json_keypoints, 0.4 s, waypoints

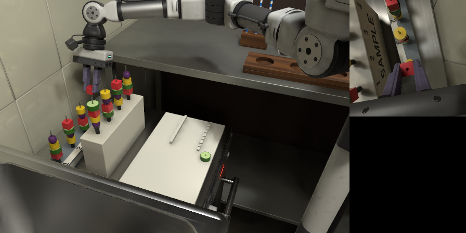R 825 207 159, -15 33 -93, 91 42 0, 21. Base. Camera 54 607 664, 57 -57 -59, -70 -71 1
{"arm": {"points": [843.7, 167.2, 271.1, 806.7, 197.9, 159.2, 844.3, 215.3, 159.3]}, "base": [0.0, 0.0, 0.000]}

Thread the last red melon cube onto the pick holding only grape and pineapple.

{"arm": {"points": [843.6, 167.0, 227.0, 809.3, 198.9, 115.1, 841.5, 213.9, 115.1]}}
